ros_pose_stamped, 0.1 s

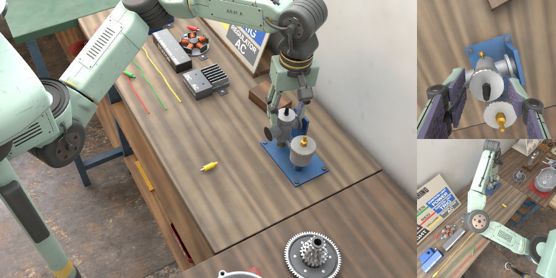R 654 -285 979, 0 0 -100, 87 -50 0, 51. Base. Camera 93 -710 1710, 40 50 -77, 77 -64 -2
pose: {position: {x: 0.6542, y: -0.2849, z: 0.9791}, orientation: {x: -0.865, y: -0.501, z: 0.000, w: 0.001}}
gripper: {position: 0.0513}
base: {forward: 0.0000, left: 0.0000, turn_left: 0.000}

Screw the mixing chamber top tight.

pose: {position: {x: 0.6540, y: -0.2848, z: 0.9792}, orientation: {x: -0.870, y: -0.492, z: 0.000, w: 0.001}}
base: {forward: 0.0001, left: 0.0000, turn_left: 0.000}
